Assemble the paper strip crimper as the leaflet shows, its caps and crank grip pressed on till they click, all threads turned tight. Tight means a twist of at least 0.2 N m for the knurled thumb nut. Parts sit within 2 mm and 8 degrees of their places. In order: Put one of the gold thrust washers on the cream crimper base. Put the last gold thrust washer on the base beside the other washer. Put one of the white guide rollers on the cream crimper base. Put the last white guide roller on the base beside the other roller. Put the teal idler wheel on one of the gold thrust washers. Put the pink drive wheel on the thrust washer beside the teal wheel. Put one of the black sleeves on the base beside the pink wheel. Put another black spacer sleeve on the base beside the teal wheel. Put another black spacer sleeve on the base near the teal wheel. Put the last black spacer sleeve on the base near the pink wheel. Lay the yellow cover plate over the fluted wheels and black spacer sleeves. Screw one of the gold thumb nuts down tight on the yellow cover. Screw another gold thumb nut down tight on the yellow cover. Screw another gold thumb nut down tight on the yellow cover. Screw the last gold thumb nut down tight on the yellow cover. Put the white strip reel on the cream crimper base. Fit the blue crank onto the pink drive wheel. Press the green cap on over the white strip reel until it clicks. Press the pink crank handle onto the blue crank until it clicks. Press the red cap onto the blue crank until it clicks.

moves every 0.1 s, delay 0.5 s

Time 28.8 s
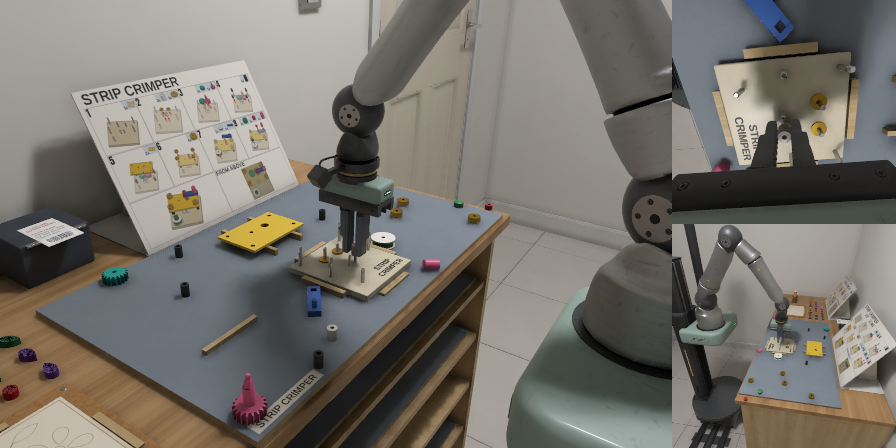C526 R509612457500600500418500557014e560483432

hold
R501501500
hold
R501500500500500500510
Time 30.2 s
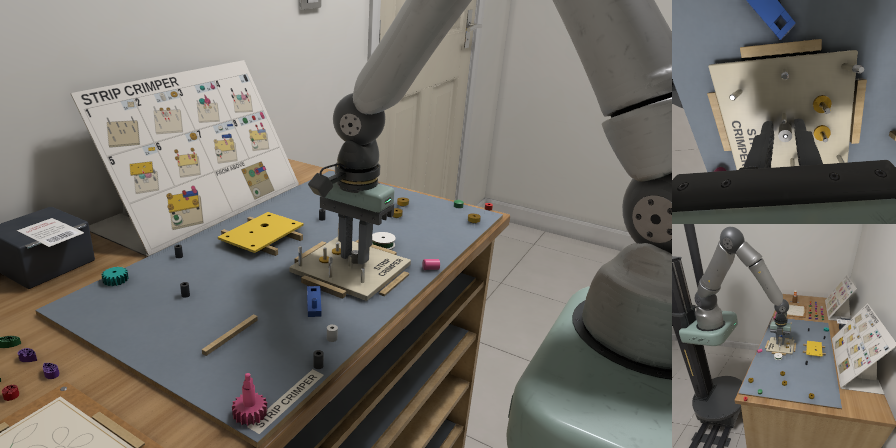C526 R510614457500600500418500557023e559484434

R490498449
R490501448
R490504449
R490507451500499500500
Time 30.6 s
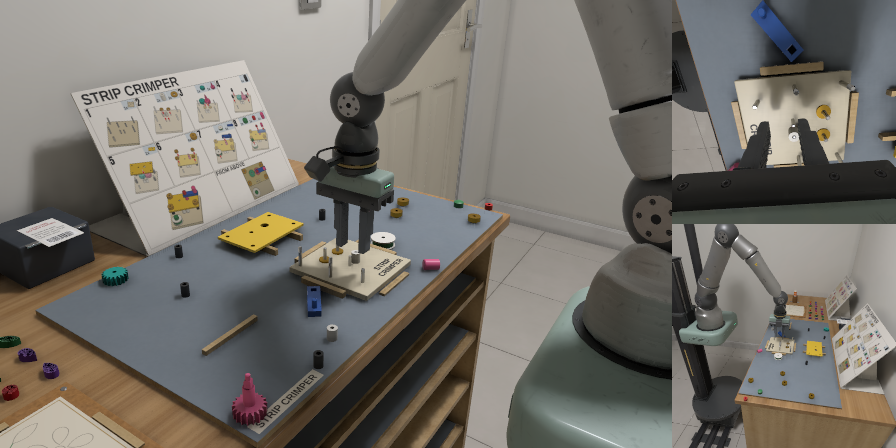C526 R508605449500600500418500557031e563479427

R492512459
R494517470
R497515484
R499510493
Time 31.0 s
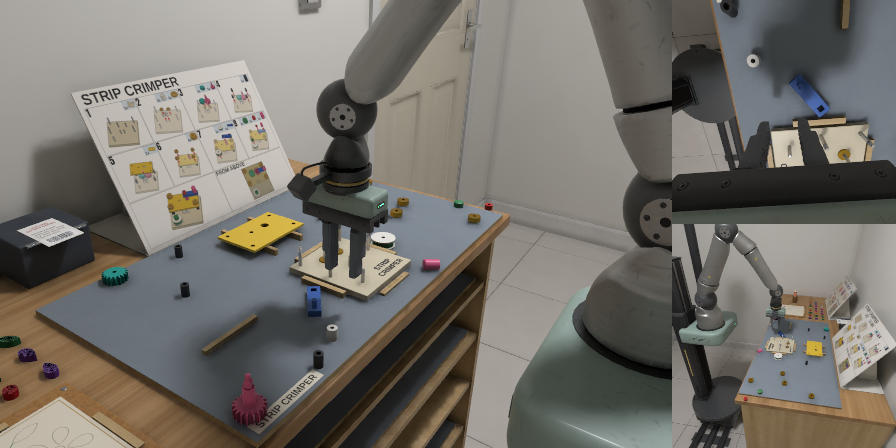C526 R504605426500600500418500557031e560476417

hold
hold
hold
hold
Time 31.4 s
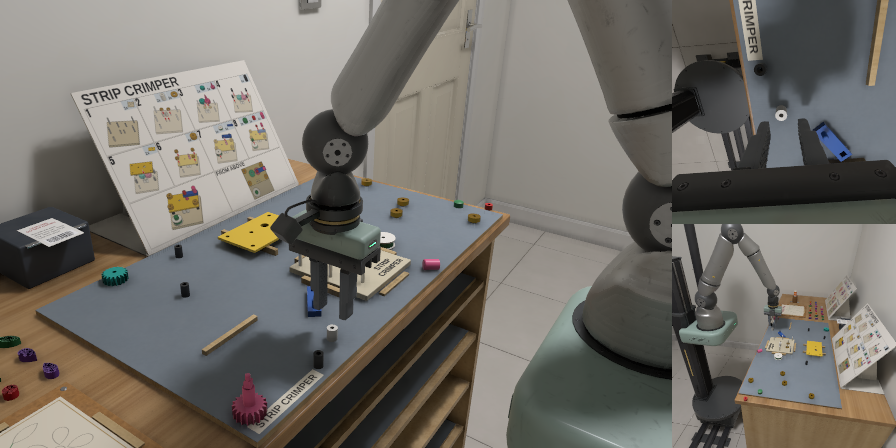C526 R501611410500600500417500556031e553477411

R500507500
R500514500
R500515500
R500511500
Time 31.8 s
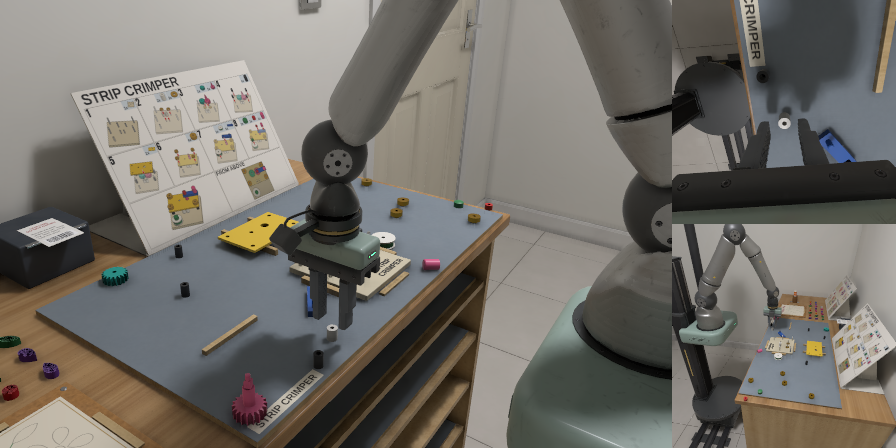C526 R501612409500600500417500556031e551478411

R500506500
hold
hold
R500500500500500500469
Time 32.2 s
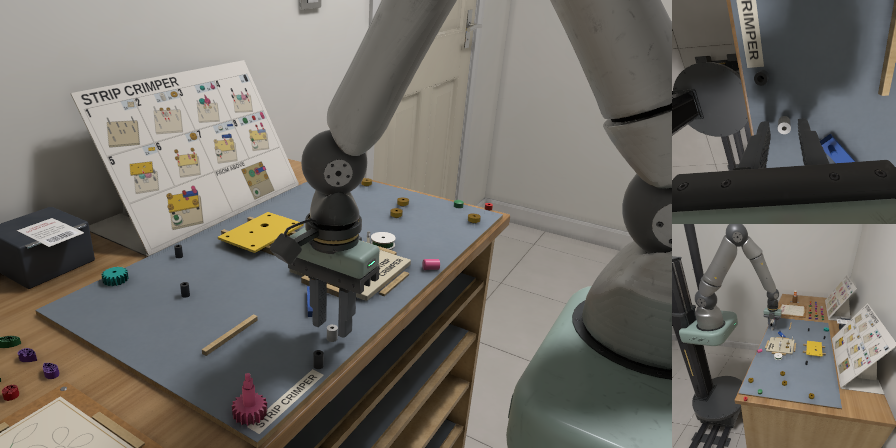C526 R501616409500600500417500556031e548480412

hold
hold
hold
R500499501
R500493503
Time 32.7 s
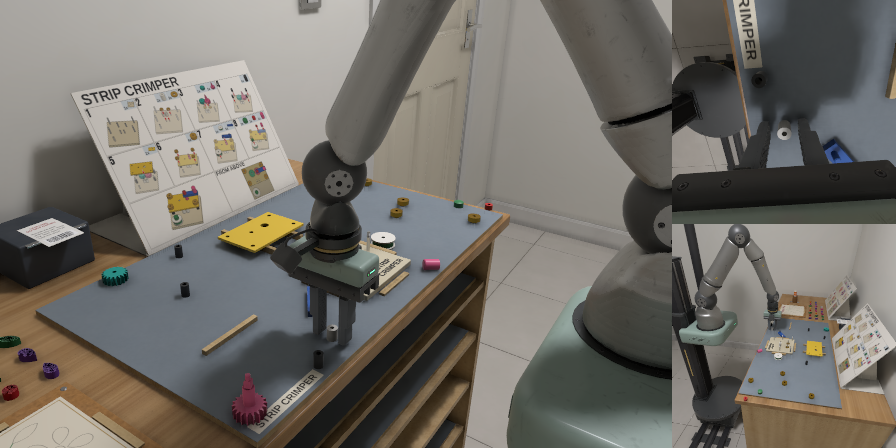C526 R501618409500600500417500556031e546481412

R501486508
R504483520
R506483532
R507485540
R507487544
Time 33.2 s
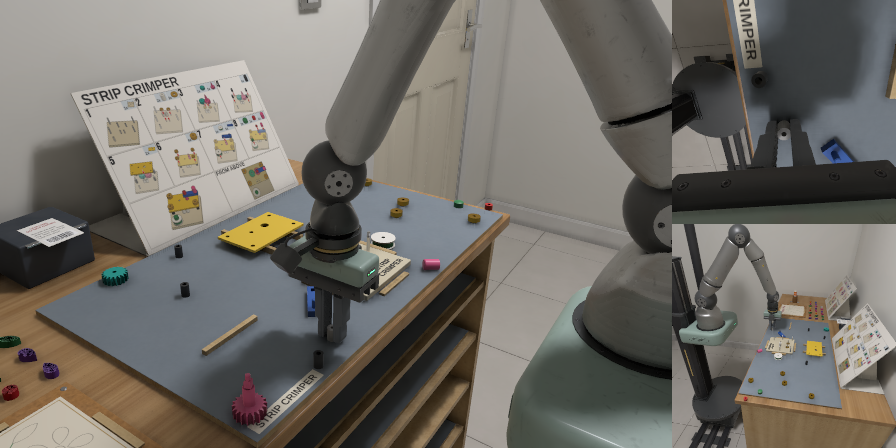C526 R501618409500600500417500556013e546481412

R507488545
R508488545
R508490546
R508495544500500500500
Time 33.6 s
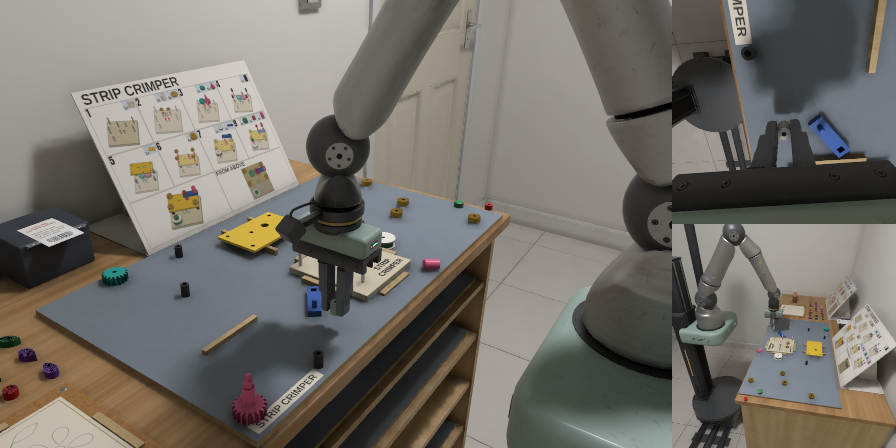C526 R502611418500600500417500556013e553478415

R506503536
R505509526
R502510514
R500507505
